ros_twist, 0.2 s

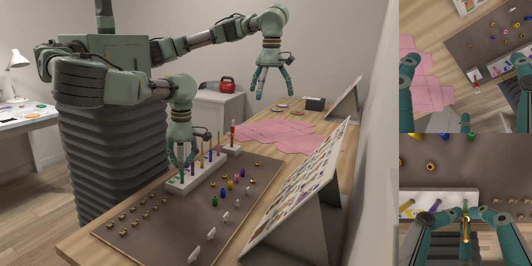R 418 -83 903, 0 -1 -100, -49 -87 1, 12, tips 0 -14 146, 12 7 146, -14 7 146. L 564 235 1096, 0 0 -100, 0 -100 0, 142, tips 0 82 147, 71 -41 147, -71 -41 147. Base. Camera 846 -640 1274, -51 78 -35, 84 54 0

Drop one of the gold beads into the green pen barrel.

right_twist: {linear: {x: 0.000, y: 0.000, z: 0.000}, angular: {x: 0.00, y: 0.00, z: 0.00}}
right_gripper: {position: 0.000}
right_thumb: {thumb_x: 0.000, thumb_y: -0.041, thumb_z: 0.024}
right_index: {index_x: 0.060, index_y: 0.027, index_z: 0.039}
right_middle: {middle_x: -0.056, middle_y: 0.034, middle_z: 0.032}
left_twist: {linear: {x: 0.000, y: 0.000, z: 0.000}, angular: {x: 0.00, y: 0.00, z: 0.00}}
left_gripper: {position: 0.142}
left_thumb: {thumb_x: 0.000, thumb_y: 0.000, thumb_z: 0.000}
left_index: {index_x: 0.000, index_y: 0.000, index_z: 0.000}
left_middle: {middle_x: 0.000, middle_y: 0.000, middle_z: 0.000}
cmd_vel: {linear: {x: 0.000, y: 0.000}, angular: {z: 0.00}}
